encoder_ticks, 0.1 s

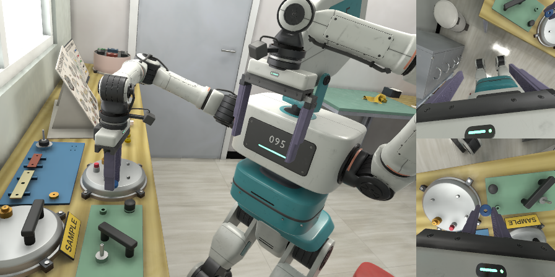R joints 118 53 -108 99 -73 92 94, 461 -284 881, 0 1 -100, 77 64 1, 31. L joints 151 17 -102 90 -32 99 -109, 303 36 1103, 0 0 -100, 0 -100 0, 128. Torso joints 210. Base. Camera 839 306 1360, -72 -56 -42, -66 73 16
3391,2654,816,3177,1217,3090,3116,31,3771,2238,889,3067,1688,3172,810,128,210,0,0,2048

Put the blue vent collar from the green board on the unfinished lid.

3413,2709,798,3177,1212,3114,2961,29,3771,2237,889,3066,1688,3172,810,128,210,0,0,2048
